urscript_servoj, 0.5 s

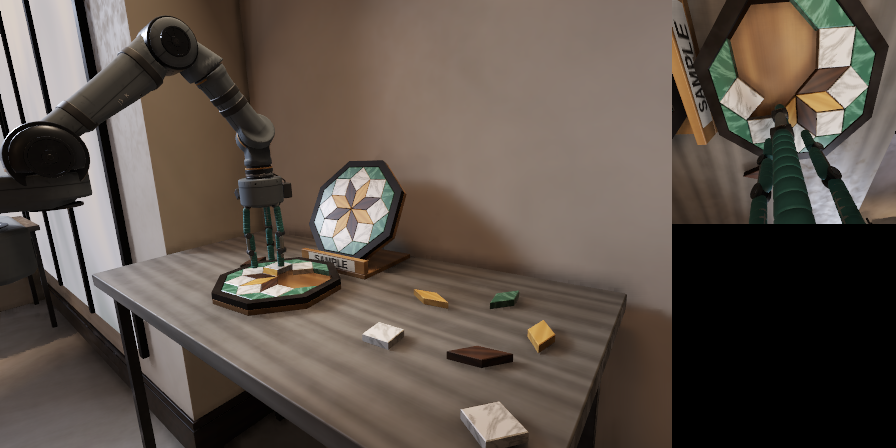R joints 30 -27 42 101 -10 43 31, 584 -102 55, 1 1 -100, -72 -69 -1, 56. Torso joints 768. Base. Camera 76 -834 317, 70 68 -21, 69 -72 -6
servoj([0.5320, -0.4708, 0.7353, 1.7597, -0.1822, 0.7428, 0.5424])
rq_move(143)
set_torso([0.768])
set_base([0.000, 0.000, 0.0000])

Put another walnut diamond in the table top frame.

servoj([0.3628, -0.4631, 0.7552, 1.6441, -0.2270, 0.8603, 0.7655])
set_base([0.000, 0.000, 0.0001])
